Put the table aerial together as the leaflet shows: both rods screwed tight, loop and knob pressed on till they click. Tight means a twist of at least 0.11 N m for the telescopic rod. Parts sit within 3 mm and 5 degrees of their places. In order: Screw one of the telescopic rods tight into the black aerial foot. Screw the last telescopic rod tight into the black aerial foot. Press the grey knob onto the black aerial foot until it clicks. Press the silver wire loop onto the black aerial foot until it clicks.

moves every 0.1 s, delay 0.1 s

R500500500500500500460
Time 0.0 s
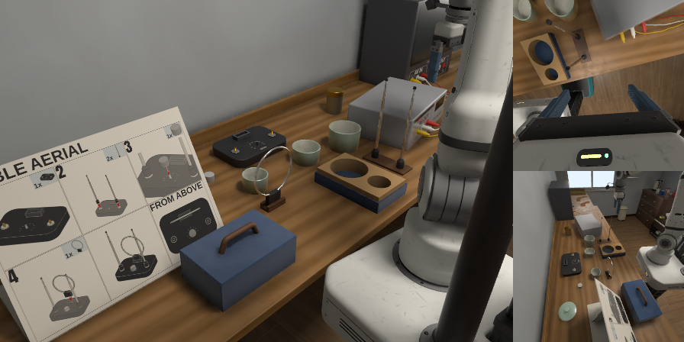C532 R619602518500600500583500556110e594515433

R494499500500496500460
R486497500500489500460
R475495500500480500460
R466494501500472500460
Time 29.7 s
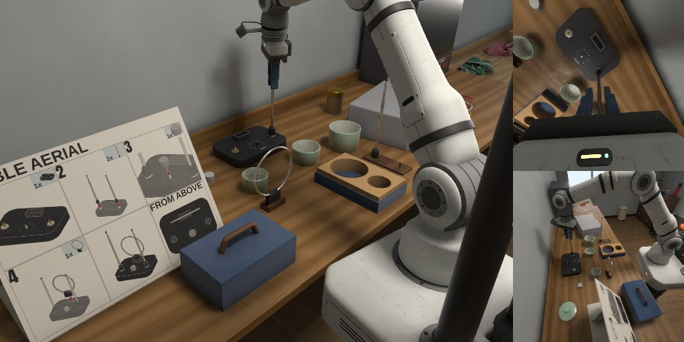C532 R515622555500600500461500592021e556540474

R500499499501443499500
R500500499501443499500
R500500500500442500500
R500500500500442500500
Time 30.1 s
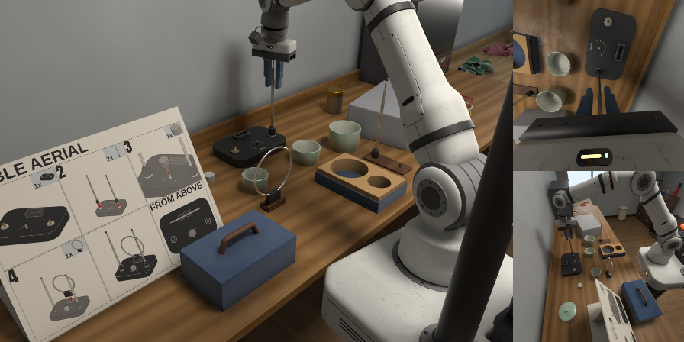C532 R515622555500600500402500521021e556540474

R500500500500446500500
R500499500500466500500
R500499500500487500500
hold
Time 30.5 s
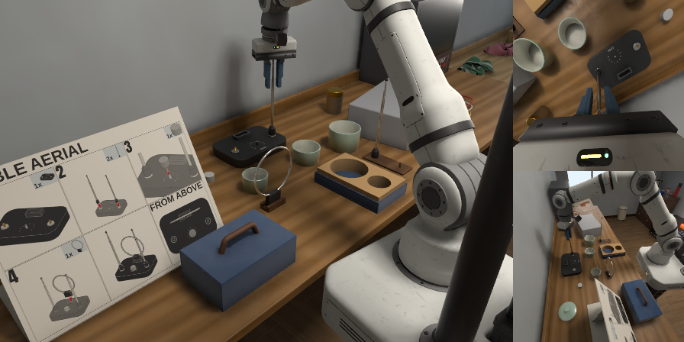C532 R515622555500600500405500470021e556540474

hold
R500500500500501500479
hold
hold
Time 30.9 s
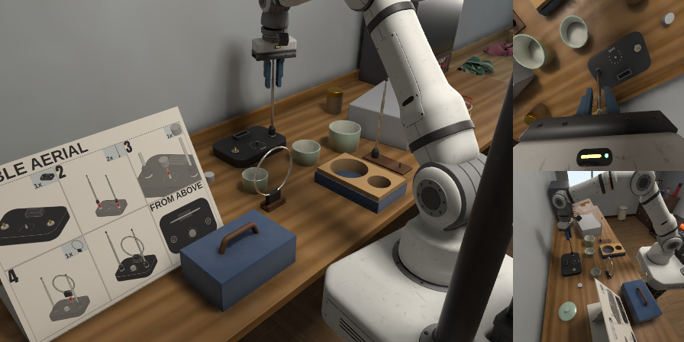C532 R515622555500600500405500470013e556540474

hold
hold
hold
R501500500500504500500
R501500500500523500500
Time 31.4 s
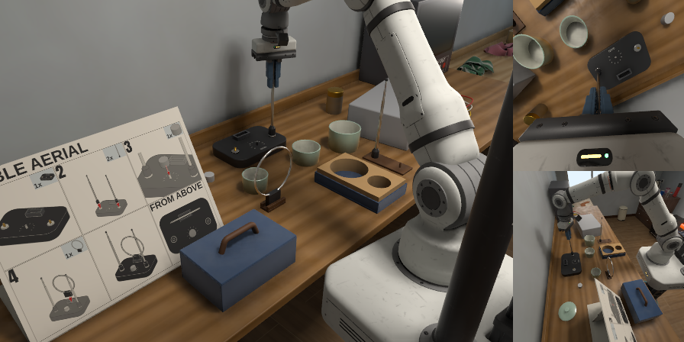C532 R515622555500600500404500471007e556540474

R501500500500545500500
R501500500500556500500
R501500500500557501500
R501500500500558501500
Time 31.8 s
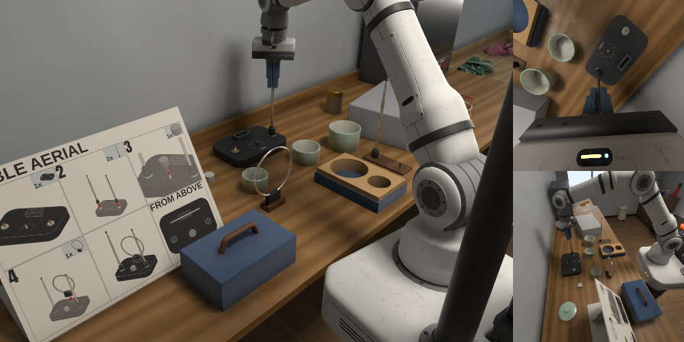C532 R515622555500600500410500544007e556540474

R501500500500558501500
R501500500500558501500
R501500500500558501500
R500500500500558501500
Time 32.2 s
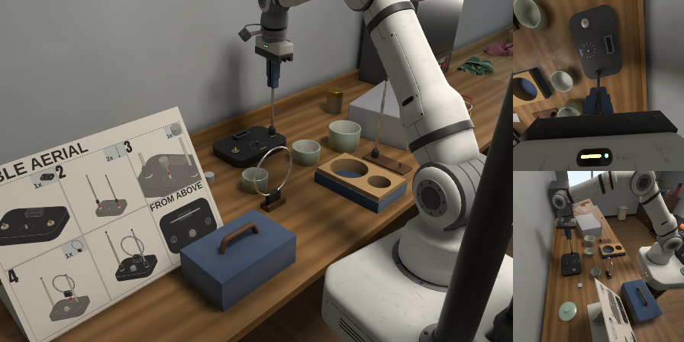C532 R515622555500600501464500593007e556540474

R500500500500558501500
R501500500500558501500
R501500500500558501500
R501500500501558501500
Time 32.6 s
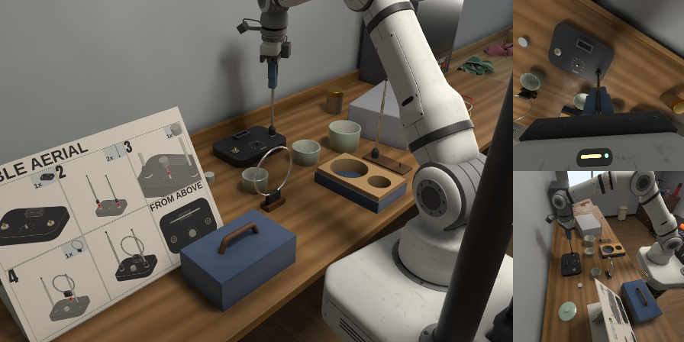C532 R515622555500600500555500583007e556540474

R501500500501557501500
R501500500500557501500
R501500500500558500500
R501500500500558500500
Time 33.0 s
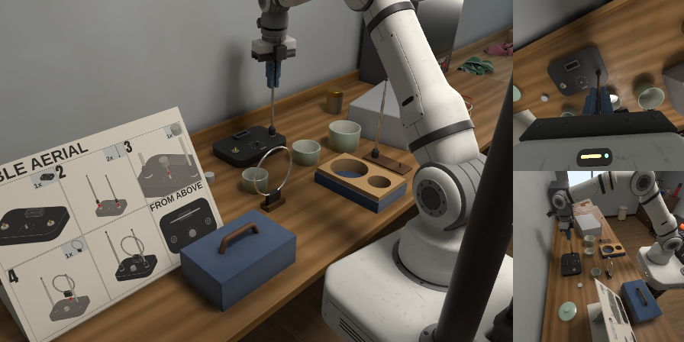C532 R515622555500600500599500513007e556540474

R501500500500558500500
R501500500500558500500
R501500500500558501500
R501500500500558501500
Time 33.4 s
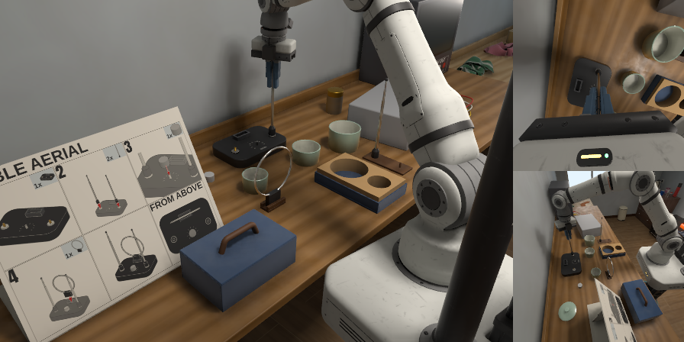C532 R515622555500600500582500443007e556540474

R501500500500558500500
R501500500500557500500
R501500500500557501500
R501500500501558501500
